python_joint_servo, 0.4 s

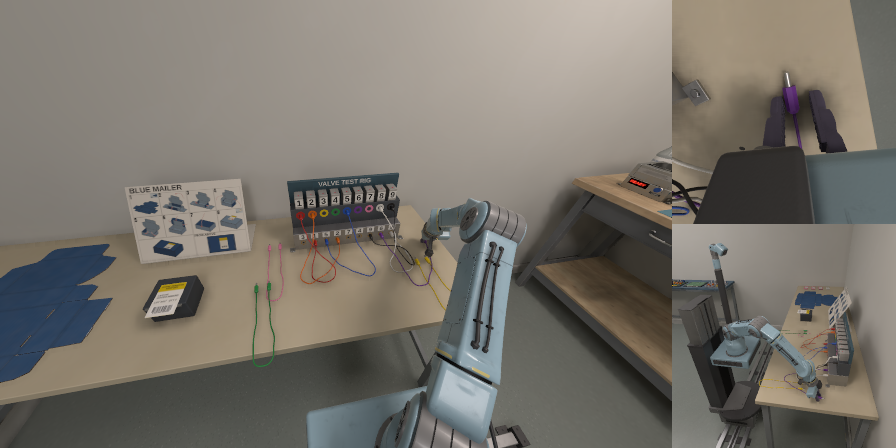R joints 41 58 19 74 -24 29 -15, 685 -336 15, 43 -9 -90, -21 -98 0, 26. Torso joints 470. Base. Camera 25 170 671, 78 -14 -61, -17 -99 0
arm.servo_j([0.709, 1.016, 0.335, 1.298, -0.419, 0.509, -0.269])
arm.gripper.move(0.026)
torso.move(0.470)
base.move(0.000, 0.000, 0.000)

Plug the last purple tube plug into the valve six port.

arm.servo_j([0.708, 1.018, 0.334, 1.299, -0.419, 0.507, -0.268])
arm.gripper.move(0.001)
